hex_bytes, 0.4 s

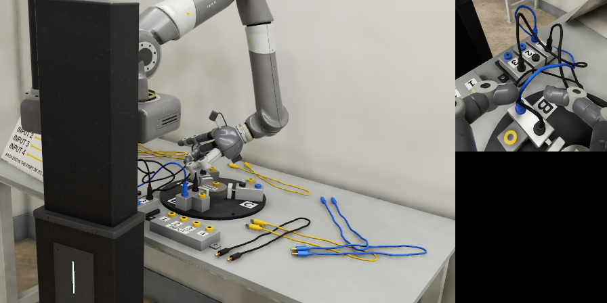R -91 500 1463, -85 51 -14, -15 3 99, 29, tips 0 -27 157, 30 125 157, 0 25 160, -30 124 157. Base. Camera 636, 2 30 96, 100 -6 0

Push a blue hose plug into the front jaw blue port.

8549175A34FF63BA81DB48007E380D80080C7F680080C80E8008197E8800800800
